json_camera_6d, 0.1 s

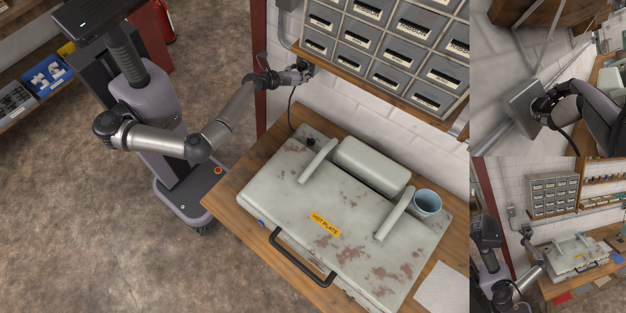R 237 -313 1015, 57 -58 58, 82 41 -40, 24, tips 13 19 104, 17 57 104, 3 56 104, -10 55 101. Camera 1049, -9 -46 -88
{"arm": {"position": [0.237, -0.313, 1.015], "rotation": [0.006, -0.702, -0.712, 0.824, 0.407, -0.395], "gripper": 0.024, "thumb": [0.013, 0.019, 0.104], "index": [0.017, 0.057, 0.104], "middle": [0.003, 0.056, 0.104], "ring": [-0.010, 0.055, 0.101]}}

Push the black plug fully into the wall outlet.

{"arm": {"position": [0.233, -0.312, 1.015], "rotation": [0.002, -0.704, -0.711, 0.825, 0.403, -0.397], "gripper": 0.010, "thumb": [0.016, 0.050, 0.092], "index": [0.018, 0.043, 0.100], "middle": [0.003, 0.049, 0.102], "ring": [-0.010, 0.052, 0.101]}}
